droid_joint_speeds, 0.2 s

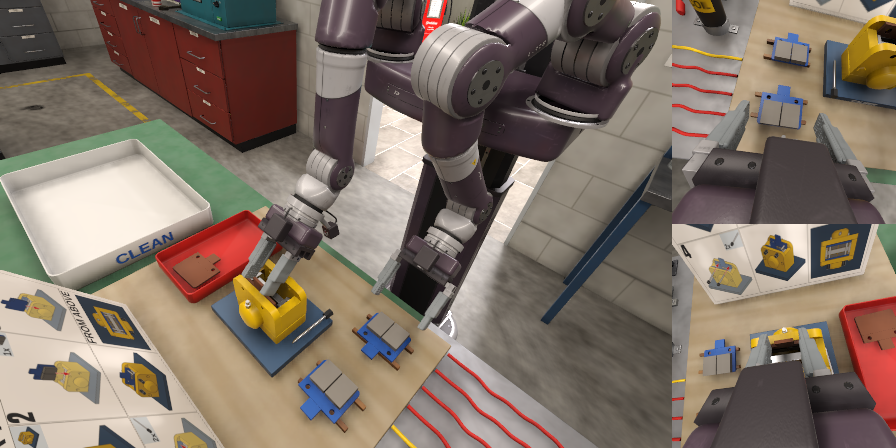R joints -24 61 20 94 25 -41 -2, 550 -43 143, 71 1 -70, 0 -100 -1, 41. L joints -18 67 40 108 13 -82 10, 378 140 90, 74 0 -68, 0 -100 0, 94. Torso joints 878. Base. Camera 751 284 602, -57 -49 -66, -69 72 7

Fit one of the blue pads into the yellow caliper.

[0.00, 0.00, 0.00, 0.00, 0.00, 0.01, -0.01, 1.00, 0.00, 0.00, 0.00, 0.00, 0.00, 0.00, 0.00, 0.00, 0.000, 0.000, 0.000, 0.00]
